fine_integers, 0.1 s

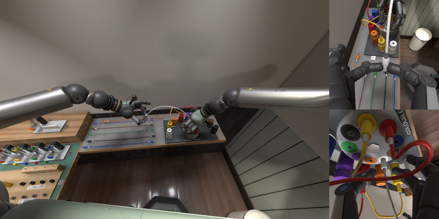R 564 -94 946, 13 50 -86, -94 35 6, 30, tips 0 -24 145, 23 49 146, 0 23 147, -23 41 147. L 516 136 1052, 20 -75 -63, -97 -22 -6, 4, tips 0 13 128, 23 -78 145, 0 -8 130, -23 -78 145. Base. Camera 136 8 1512, 69 6 -72, 8 -100 0
56404,-9370,94646,-15178,22242,4861,2977,0,-2433,14481,2303,4941,14645,0,2313,14682,-2303,4142,14659,51570,13560,105217,18948,-15654,9598,409,0,1343,12837,2303,-7802,14515,0,-836,12969,-2303,-7767,14491,0,0,0

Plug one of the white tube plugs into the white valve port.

55962,-10948,98066,-15037,22267,4933,2940,0,-2424,14489,2303,4951,14636,0,2386,14646,-2303,4153,14651,51536,13531,105237,18948,-15659,9601,0,0,-182,11980,2303,-7793,14521,0,1756,10666,-2303,-7736,14505,-4,-4,-4
